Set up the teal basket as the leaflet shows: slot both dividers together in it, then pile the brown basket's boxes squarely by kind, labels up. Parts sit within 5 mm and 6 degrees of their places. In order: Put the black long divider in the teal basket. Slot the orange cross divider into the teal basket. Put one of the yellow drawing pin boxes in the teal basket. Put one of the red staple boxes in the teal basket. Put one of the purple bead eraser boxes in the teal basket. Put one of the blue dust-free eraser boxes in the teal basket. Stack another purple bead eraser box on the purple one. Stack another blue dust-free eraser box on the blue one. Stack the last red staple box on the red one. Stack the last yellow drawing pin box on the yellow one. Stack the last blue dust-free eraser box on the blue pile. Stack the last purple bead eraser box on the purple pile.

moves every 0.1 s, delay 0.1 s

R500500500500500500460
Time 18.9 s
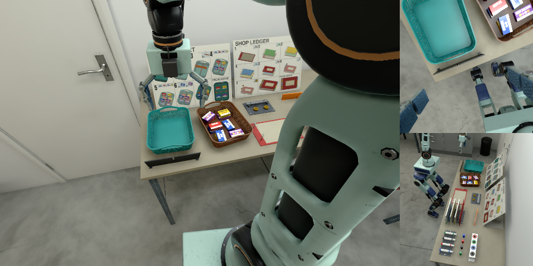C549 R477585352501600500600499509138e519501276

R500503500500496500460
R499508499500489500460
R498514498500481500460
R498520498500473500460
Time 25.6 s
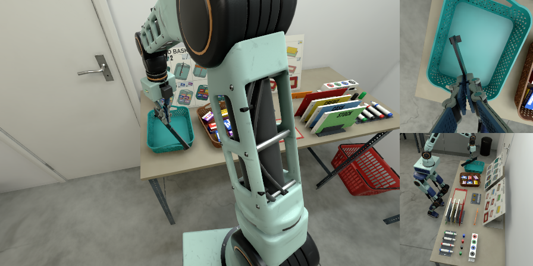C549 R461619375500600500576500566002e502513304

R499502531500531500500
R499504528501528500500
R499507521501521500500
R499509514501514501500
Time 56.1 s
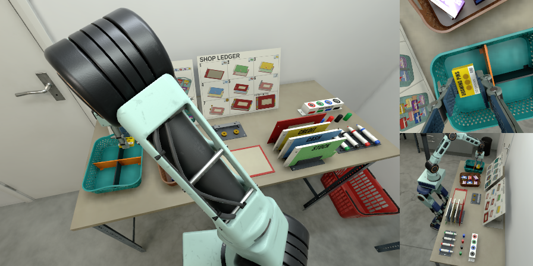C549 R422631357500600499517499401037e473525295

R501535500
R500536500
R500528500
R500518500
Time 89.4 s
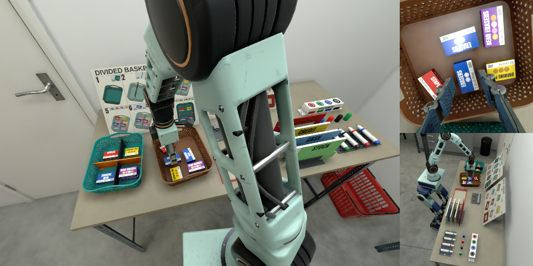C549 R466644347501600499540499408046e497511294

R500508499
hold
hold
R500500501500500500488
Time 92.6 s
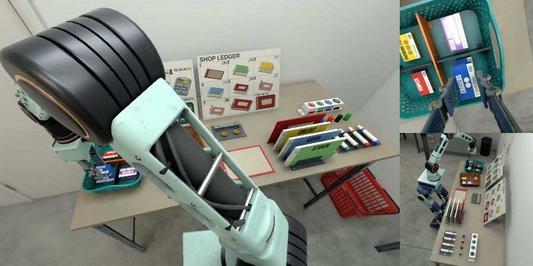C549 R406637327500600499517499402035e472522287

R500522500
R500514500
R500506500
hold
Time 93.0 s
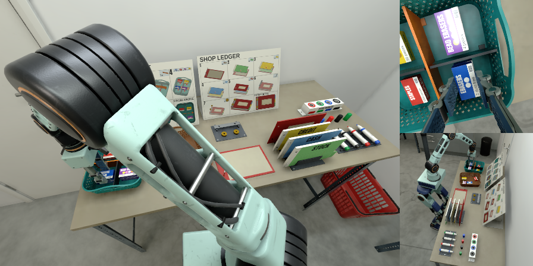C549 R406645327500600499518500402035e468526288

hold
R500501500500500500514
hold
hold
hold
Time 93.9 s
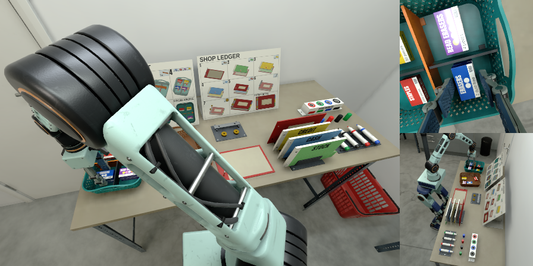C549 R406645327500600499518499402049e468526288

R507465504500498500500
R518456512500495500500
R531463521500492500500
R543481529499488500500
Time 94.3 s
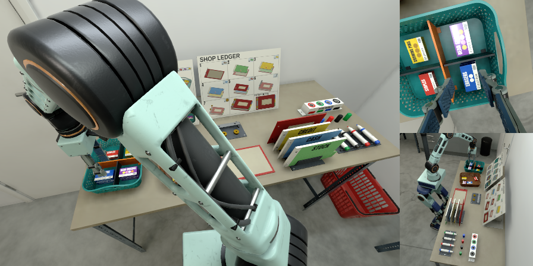C549 R411629331499600500522500403049e475520287

R549496533499486500500
R551500535500486500500
R551500534500486499500
R551501534500485499500
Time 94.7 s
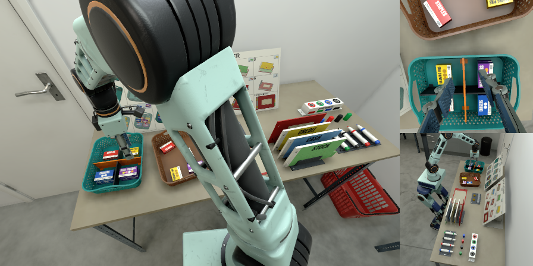C549 R432627345499600499542500409049e487514291

R550502534500485499500
R549503533501486500500
R541507528501488500500
R528512518500492499500
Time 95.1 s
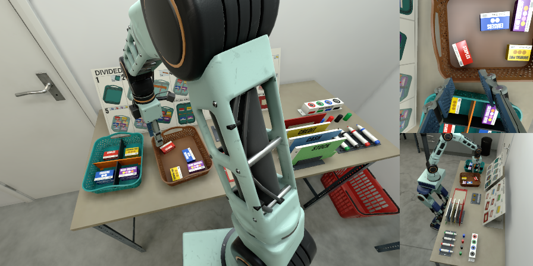C549 R454628359499600499560500420049e496512297

R514513509500496499500
R505507503
hold
hold
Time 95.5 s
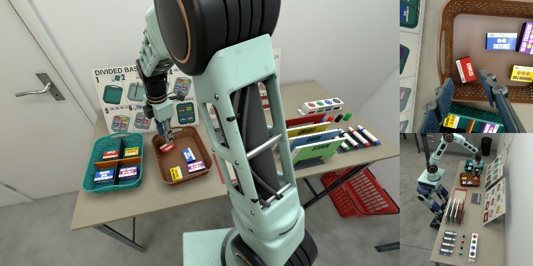C549 R459632363499600498565499424049e497513300

hold
R499513500500500499494
R499526500
R499532500500500499500
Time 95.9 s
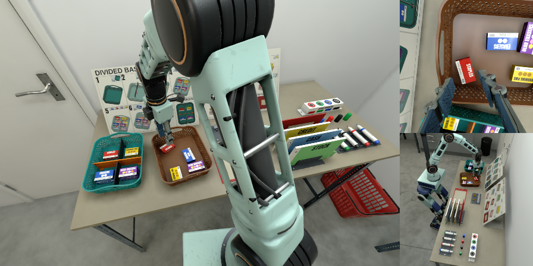C549 R459635363500600499565499424044e496514301

R500530500
R500524500
R500517500
R500508499
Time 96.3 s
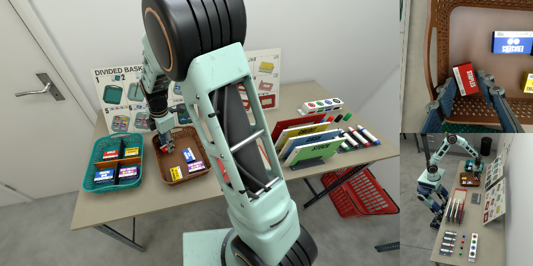C549 R459647363501600498565498424043e492519306

hold
hold
hold
R500500501500500500489
hold
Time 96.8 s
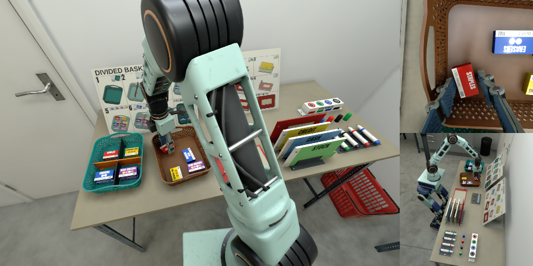C549 R459648363501600499565499424043e492519307

R500500500
hold
hold
hold
R500492500
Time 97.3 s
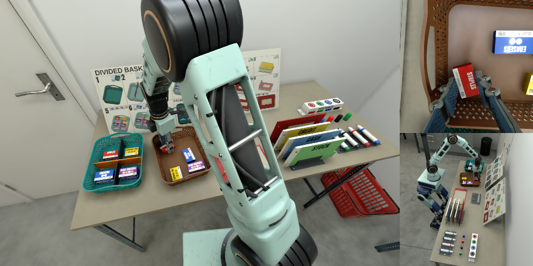C549 R459648363501600499565499424033e492519307

R500479500
R497465500501497500500
R493455499500491500500
R486457497500482500500
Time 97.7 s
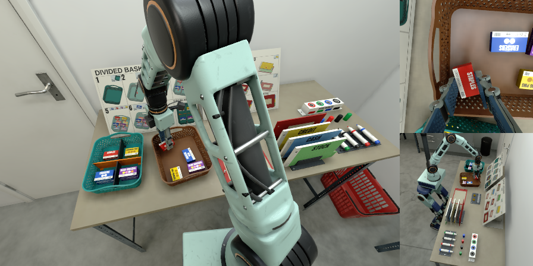C549 R458640363500600499566499425033e494516303

R480471497500473500500
R475485496500467500500
R473494496499465500500
R472498495500464500500
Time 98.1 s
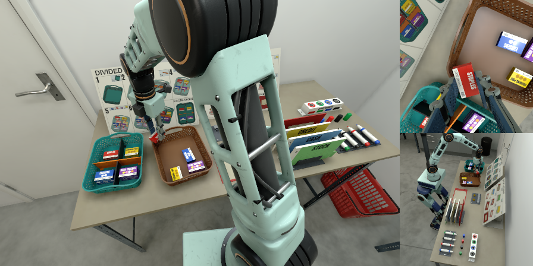C549 R450626361500600500589500454033e496513300

R472500495500464500500
R473500495500465500500
R473501496500465501500
R473501496500464501500
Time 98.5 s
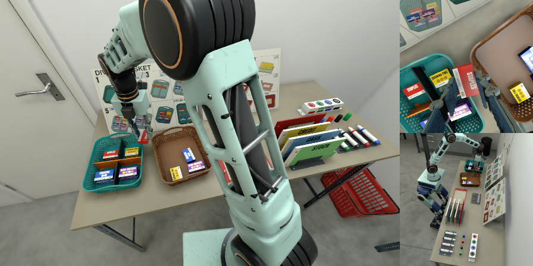C549 R439626359501600499600499506033e493517303

R473500495500465501500
R473500495500465501500
R473500495501465500500
R473501495500465500500
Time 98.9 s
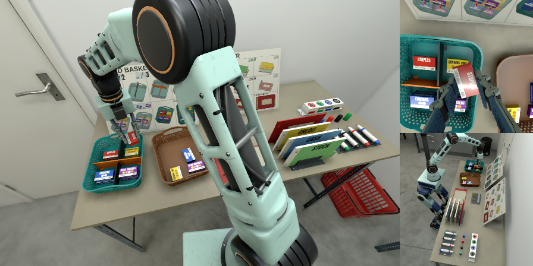C549 R426626357500600499582500557033e489521307

R473500495500465501500
R474500496500465501500
R473500495501465500500
R473503495501465500500
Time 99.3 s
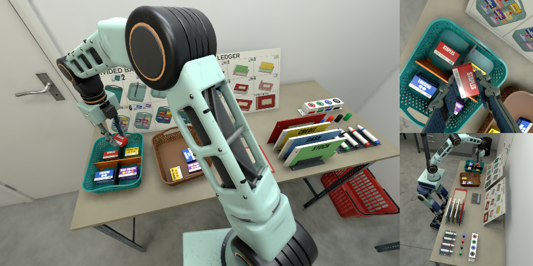C549 R415626355500600499542501591033e485526311

R474505496500466501500
R478507497500471501500
R484511497500480500500
R491510497500489500500
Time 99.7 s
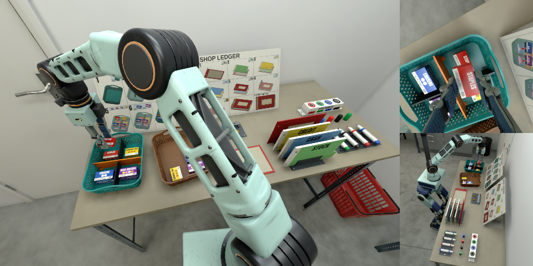C549 R404628353500600500493500600033e479533314

hold
hold
hold
hold
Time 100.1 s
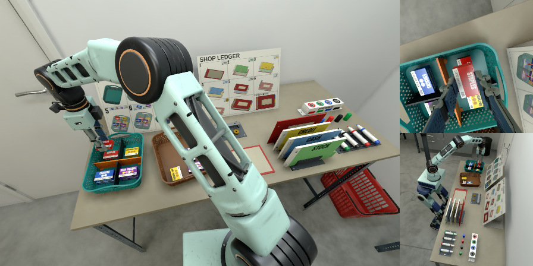C549 R401630353500600500483500599033e477535315

R500511501500500500500
R499522501500500499500
R499529501
R499527500
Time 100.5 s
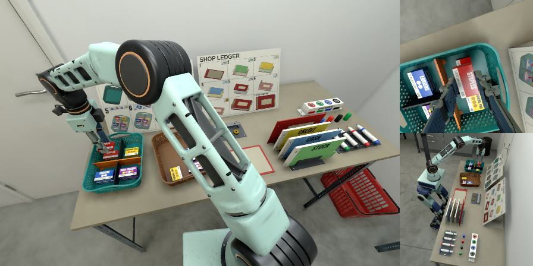C549 R401635353501600500483501599033e476537316

R501521500
R500514500
hold
R500502499
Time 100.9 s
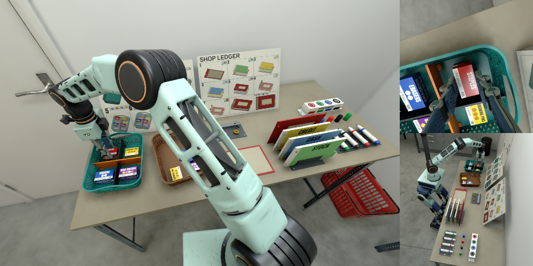C549 R401645353501600500483501599033e474541318

hold
hold
R500502500500499500515
hold
hold
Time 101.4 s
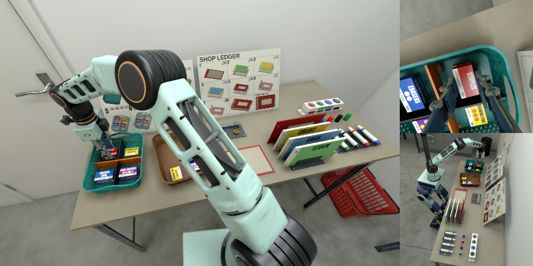C549 R401645353501600500483500598034e474541318

hold
R500499499
hold
R500493500
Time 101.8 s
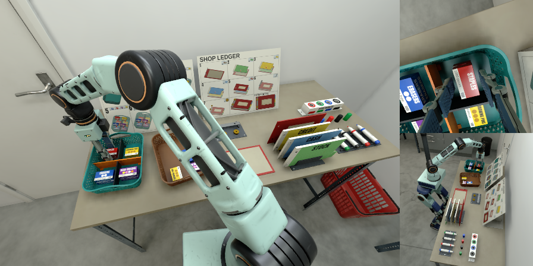C549 R401645353501600500482500598048e474541318

R500482500
R504469499500503500500
R512460497500508500500
R524463493500514500500
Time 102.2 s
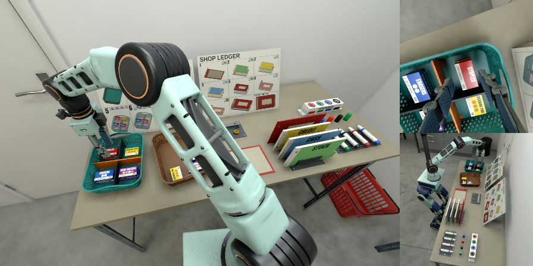C549 R403635353501600500486500599048e476537316

R534478489499519500500
R540491488499523500500
R543497487499524499500
R542499487499524499500
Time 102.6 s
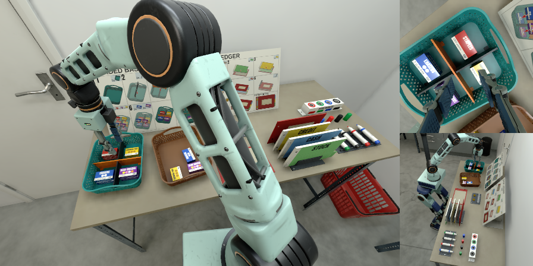C549 R418627348500600500516500599048e487524309

R541500487500524499500
R542500486500524499500
R543499486499524500500
R543499487499525500500
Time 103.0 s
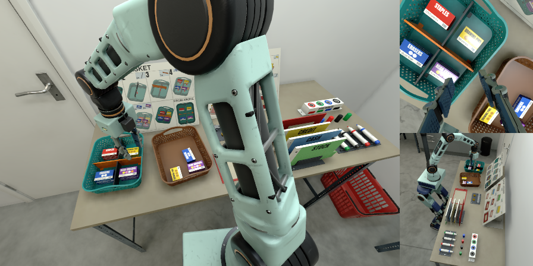C549 R436627342500600500550500587048e497513300

R542500487499524499500
R542500486499524499500
R541500486500524499500
R542501487500524499500
